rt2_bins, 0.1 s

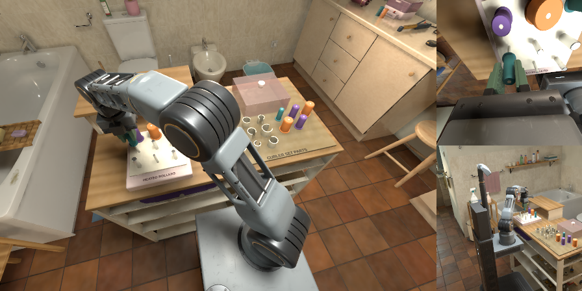R 439 369 144, -1 0 -100, 3 -100 0, 21. Base. Camera 11 152 620, 56 -12 -82, -20 -98 0

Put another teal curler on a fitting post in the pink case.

0 128 128 121 128 128 128 254 128 128 128
